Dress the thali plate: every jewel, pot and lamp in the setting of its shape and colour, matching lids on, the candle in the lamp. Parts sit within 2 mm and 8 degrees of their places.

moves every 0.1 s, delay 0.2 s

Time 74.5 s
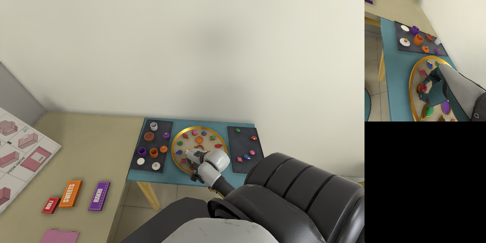C550 R510688338500600500435500576010t515529624i515565625m506545562r490543556l478542551e567627254 E464550

hold
hold
R499500500t500506499i501494499
Rt500499500i500499500
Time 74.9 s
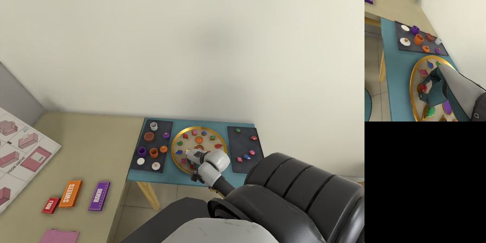C550 R510689338499600500435500576011t515529624i515565625m506545562r490543556l478542551e567627254 E464550

R499499500t500498500i500502500
Rt500496500i500504500
R499495500t500494500i500507500m500499503r500499502l500499501
R499491500t500494500m500499507r500497503l500500503
R501485501t500496500i500503500m500499509r500498506l500499504
R504484501500502499500r500499504
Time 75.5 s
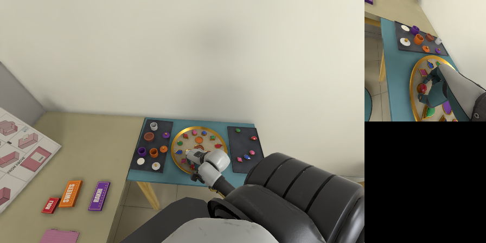C550 R510688338500600499435500576020t515523624i515572625m506544565r490541558l478541552e568627254 E464550

R513487502500507499500m500500505r500500503l501498505
R523493504500512500500m500500502r500500502l501498503
R535497506500517500500m500500502r500500502l501499503
R543499507500520500500r500500502
